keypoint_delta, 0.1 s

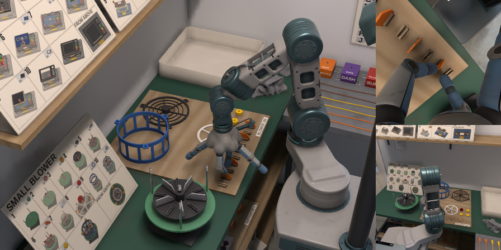R 93 1305 1347, 7 100 -2, -35 0 -94, 13, tips 0 -16 158, 124 0 138, 0 16 157, -124 0 138. Base. Camera 2218, -1 64 77, 100 2 0

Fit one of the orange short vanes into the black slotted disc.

R500503500501500504498500496t500500500i500500500m500500500r501500501 B500500500
